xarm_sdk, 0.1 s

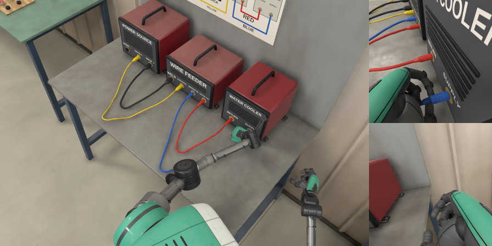R 729 -8 104, 26 77 -58, 97 -21 15, 14, tips 17 27 106, 17 67 108, 6 44 74, -10 40 66, -22 40 59. L 765 293 43, 51 -6 -86, 9 -99 12, 1, tips 14 -36 106, 24 -58 109, 6 -45 63, -11 -43 56, -22 -42 51. Base. Camera -146 -171 1398, 44 42 -79, 71 -71 2
right.set_servo_cartesian([728.8, -7.8, 103.7, 165.8, -53.2, 89.1])
right.set_gripper_position(121)
right.move_thumb(17.4, 26.6, 106.3)
right.move_index(17.3, 67.0, 107.6)
right.move_middle(6.4, 43.5, 74.0)
right.move_ring(-9.9, 39.9, 66.0)
right.move_little(-21.7, 39.5, 59.1)
left.set_servo_cartesian([765.4, 293.2, 43.0, 172.1, -30.0, 9.1])
left.set_gripper_position(7)
left.move_thumb(14.0, -35.9, 105.6)
left.move_index(23.8, -58.5, 109.2)
left.move_middle(6.4, -44.9, 62.9)
left.move_ring(-10.6, -43.4, 56.0)
left.move_little(-22.2, -42.1, 51.2)
base.move(0.0, 0.0, 0.0)

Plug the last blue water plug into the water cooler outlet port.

right.set_servo_cartesian([729.0, -8.4, 103.5, 165.8, -53.2, 89.1])
right.set_gripper_position(125)
right.move_thumb(17.4, 26.4, 106.6)
right.move_index(17.6, 67.0, 107.8)
right.move_middle(6.4, 43.7, 73.8)
right.move_ring(-10.0, 40.2, 66.2)
right.move_little(-21.2, 39.6, 58.4)
left.set_servo_cartesian([761.2, 291.3, 45.5, 172.1, -30.1, 8.6])
left.set_gripper_position(0)
left.move_thumb(18.9, -47.3, 100.3)
left.move_index(20.9, -46.7, 101.8)
left.move_middle(6.4, -45.0, 62.8)
left.move_ring(-10.8, -43.5, 56.0)
left.move_little(-21.8, -42.1, 51.2)
base.move(0.3, 0.0, 0.0)
